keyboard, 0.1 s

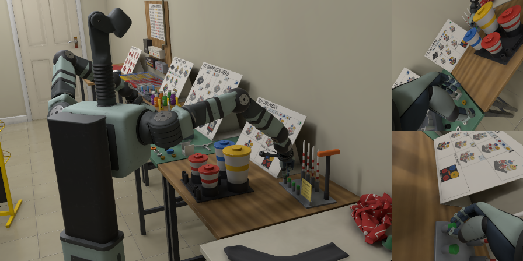R 339 766 1692, 0 100 1, 44 -1 90, 9, tips 13 30 105, 20 51 105, 6 50 106, -8 34 53. L -239 585 1920, 0 100 3, -97 1 -25, 54, tips 13 -6 104, 18 -72 106, 3 -73 105, -10 -73 102. Base. Camera 813, -2 31 95, 100 5 0

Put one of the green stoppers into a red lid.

R> r10 x9
